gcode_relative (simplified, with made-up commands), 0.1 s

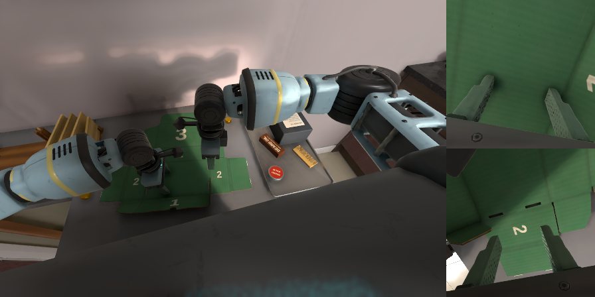R 432 -50 896, -5 6 -100, 97 -21 -7, 52. L 430 116 815, -1 -8 -100, -99 11 0, 67. Base. Head -14 56. Camera 154 -18 1354, 55 -14 -82, -25 -97 0

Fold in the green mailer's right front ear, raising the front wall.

T1 G91 G1 X6.7 Y-12.5 Z-2.8 A-0.8 B-0.5 C-3.2 S37.5
T2 G91 G1 X0.0 Y0.0 Z0.0 A0.0 B0.0 C0.0 S67.5
